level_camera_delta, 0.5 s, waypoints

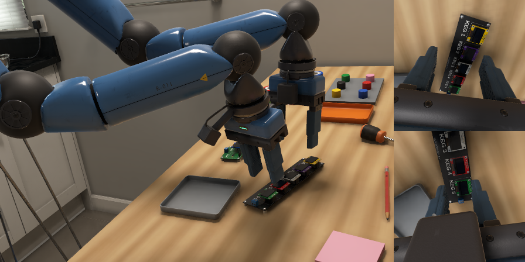R 71 369 676, 15 98 15, 71 0 -70, 35. L 144 359 773, -9 99 -9, 77 1 -63, 61. Camera 433, -5 38 92, 99 14 0

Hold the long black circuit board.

R500500500 L502511492498511499500
